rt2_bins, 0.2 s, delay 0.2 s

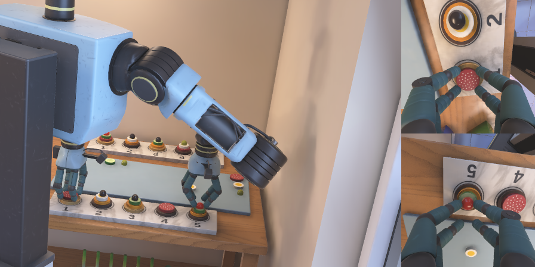R 372 -237 54, 0 0 -100, -55 84 0, 16, tips 19 -17 131, 19 16 130, -19 14 130, -19 -15 130. L 208 60 37, 0 -1 -100, -95 -31 0, 23, tips 19 19 131, 19 -20 130, -19 -20 131, -19 19 131. Base. Camera -997 -836 804, 85 39 -35, 45 -88 13

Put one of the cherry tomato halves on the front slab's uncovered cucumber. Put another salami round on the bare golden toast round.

0 135 132 137 128 128 128 197 128 124 128 128 132 128 128 132 128 128 124 128 136 130 137 128 128 128 178 128 132 128 128 124 128 128 124 128 128 132 128 128 128 128
